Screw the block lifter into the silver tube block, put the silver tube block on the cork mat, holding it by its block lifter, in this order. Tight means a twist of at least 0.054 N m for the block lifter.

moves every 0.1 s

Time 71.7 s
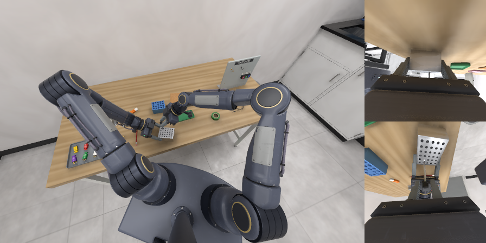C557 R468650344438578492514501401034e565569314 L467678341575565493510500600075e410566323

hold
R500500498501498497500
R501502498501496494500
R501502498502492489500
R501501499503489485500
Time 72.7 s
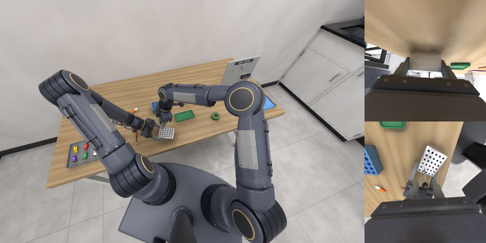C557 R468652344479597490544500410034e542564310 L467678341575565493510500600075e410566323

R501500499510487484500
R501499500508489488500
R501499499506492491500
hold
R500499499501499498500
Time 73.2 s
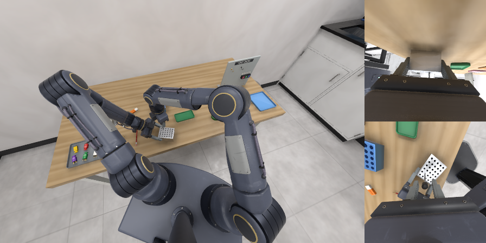C557 R469652344500600500559500419034e531563307 L467678341575565493510500600075e410566323

hold
hold
R501500498500502500476
R501500498500506500500
R501499499500518501500
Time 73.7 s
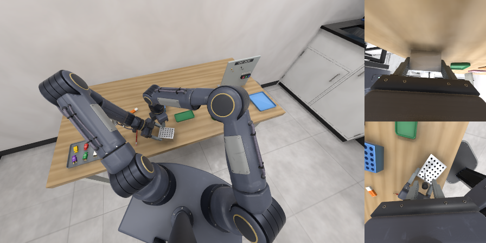C557 R469652344501600500556500417034e530563306 L467678341575565493510500600075e410566323

R500499499501532501500
R500499498501544500500
R500499498500551500500
R501499499500554500500
R501499499500554500500
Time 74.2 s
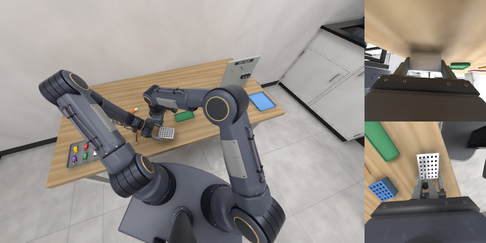C557 R469652344500600500482500402015e526560302 L467678341575565493510500600075e410566323

R501499499500554500494
R501499499500554500504
R500499499500554500500
R501499499501555500500
R501499499501554500500 L501500498
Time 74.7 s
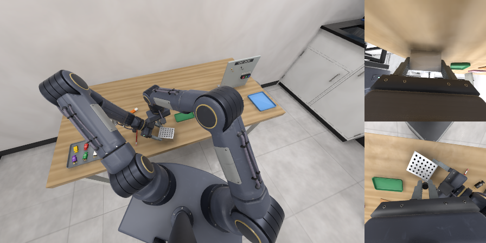C558 R466654339500600500409500459015e518560292 L465681336575565493509500600075e408568318

R501499500500554500500
R501499500500554500500
R501499500501554500500
R501499499501553500500
R501499500501553500500
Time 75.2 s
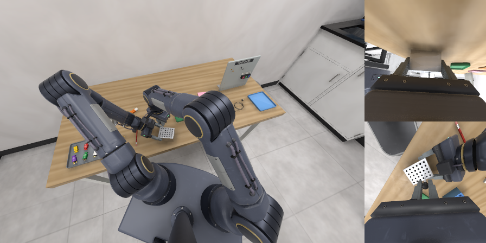C558 R466654339500600500415500553015e511559286 L465681336575565493509500600075e408568317

R501499499500554500500
R501499499500554500500
R501499499500555500500
R501498499500552500500
R501498499500546500500
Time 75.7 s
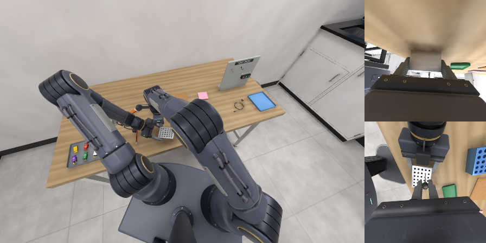C557 R468652344499600500497500600015e506557285 L467678341575565493509500600075e410566323

R501498499501535499500
R501498499501519499500
R501498499500507500500
hold
hold
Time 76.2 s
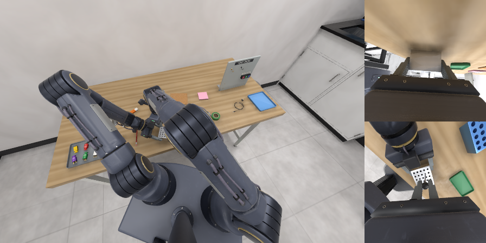C557 R468652344500600500530500595015e503558283 L467678341575565493509500600075e410566323

R501498499500499500510
R501498499500496500509
R501498499500482500500
R501498499501467500500
R501499498500455500500
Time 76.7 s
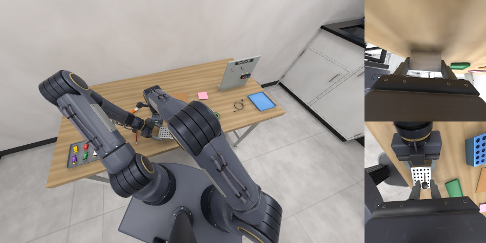C557 R468652344500600501497499600024e505557284 L467678341575565493509500600075e410566323

R501500498500449500500
R501500499500446500500
R501499498500447500500
R500499498500446500500
R500499499500446500500
